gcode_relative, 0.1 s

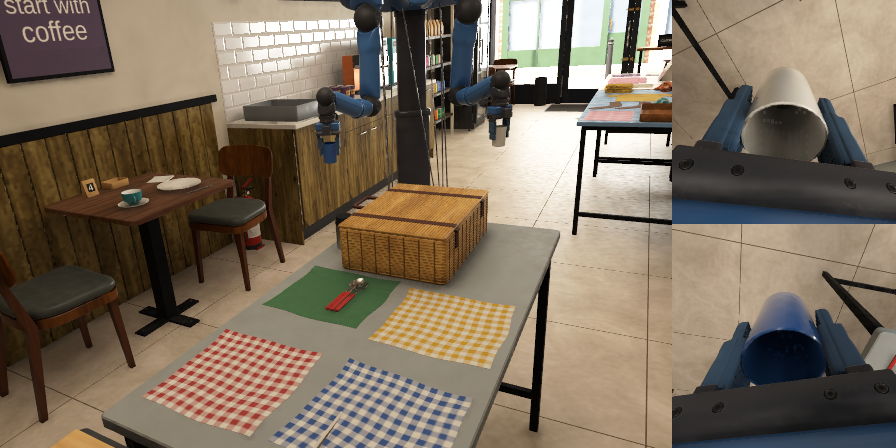R 328 -421 1002, 0 0 -100, 19 98 0, 59. L 310 285 1009, 0 0 -100, -42 91 0, 59. Base. Camera 2418 -439 1451, -94 1 -34, 4 100 -7

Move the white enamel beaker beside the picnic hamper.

T1 G91 G1 X0.0 Y0.0 Z0.0 A0.0 B-0.1 C0.0 S56.5
T2 G91 G1 X0.0 Y0.0 Z0.0 A0.0 B0.0 C0.0 S56.4
M100 (base) -0.2 -26.9 2.1
